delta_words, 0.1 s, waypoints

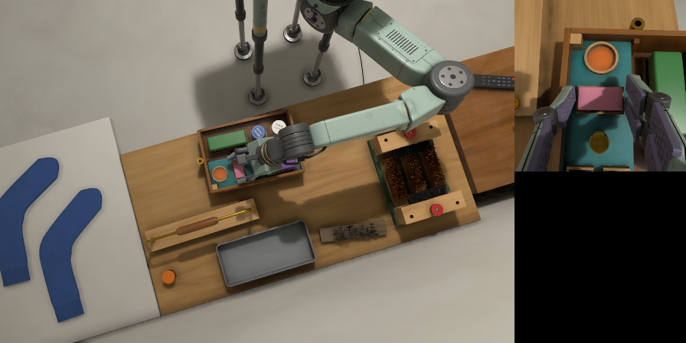R -47 1044 121, -54 83 -14, -25 0 97, 55. Base. Camera 1923, 0 99 11, 100 0 0

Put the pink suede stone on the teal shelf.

R right 0 tipaway 0 open 4 B500500500
